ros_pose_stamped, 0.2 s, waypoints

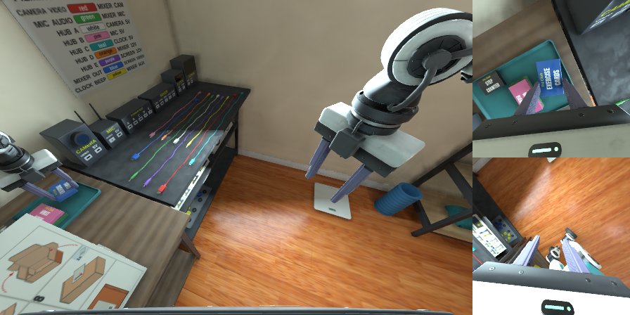R 349 -199 1053, 0 0 -100, -87 -50 0, 60. L 457 635 850, 9 11 -99, 80 -60 0, 57. Base. Head 0 47. Camera 150 0 1356, 68 0 -73, 0 -100 0
right_pose: {position: {x: 0.3488, y: -0.1991, z: 1.0534}, orientation: {x: -0.865, y: 0.501, z: -0.002, w: 0.001}}
right_gripper: {position: 0.0602}
left_pose: {position: {x: 0.4567, y: 0.6352, z: 0.8500}, orientation: {x: -0.892, y: -0.447, z: -0.064, w: 0.032}}
left_gripper: {position: 0.0570}
base: {forward: 0.0000, left: 0.0000, turn_left: 0.000}
head: {pan: -0.001, tilt: 0.820}

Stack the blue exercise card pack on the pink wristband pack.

right_pose: {position: {x: 0.3487, y: -0.1991, z: 1.0537}, orientation: {x: -0.865, y: 0.501, z: -0.002, w: 0.002}}
left_pose: {position: {x: 0.4568, y: 0.6348, z: 0.8791}, orientation: {x: -0.892, y: -0.447, z: -0.063, w: 0.032}}
left_gripper: {position: 0.0473}
base: {forward: 0.0001, left: 0.0000, turn_left: 0.000}
head: {pan: -0.004, tilt: 0.817}
